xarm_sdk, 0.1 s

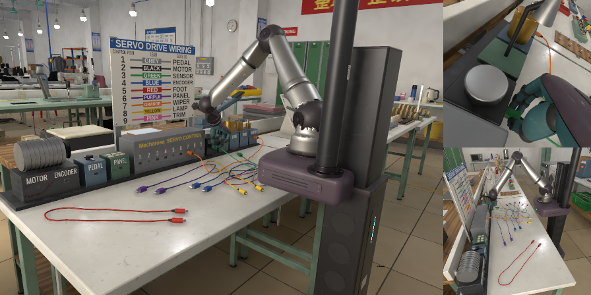R 572 -134 60, 19 -1 -98, -2 -100 0, 10, tips 14 35 124, 22 59 125, 6 59 125, -10 40 62, -21 40 56. Base. Camera -344 893 403, 63 -74 -25, -75 -66 4
arm.set_servo_cartesian([571.7, -133.8, 60.1, 179.9, -10.9, -1.1])
arm.set_gripper_position(86)
arm.move_thumb(14.1, 34.6, 123.8)
arm.move_index(22.4, 59.3, 125.4)
arm.move_middle(5.8, 59.3, 124.7)
arm.move_ring(-9.9, 39.8, 62.4)
arm.move_little(-20.9, 39.9, 56.2)
base.move(0.0, 0.0, 0.0)

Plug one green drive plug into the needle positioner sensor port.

arm.set_servo_cartesian([571.4, -134.2, 60.1, 179.9, -10.8, -1.1])
arm.set_gripper_position(0)
arm.move_thumb(19.1, 67.6, 107.8)
arm.move_index(20.7, 41.0, 117.4)
arm.move_middle(5.2, 43.0, 116.1)
arm.move_ring(-9.9, 39.8, 59.4)
arm.move_little(-20.9, 39.9, 54.2)
base.move(-0.1, 0.0, 0.0)
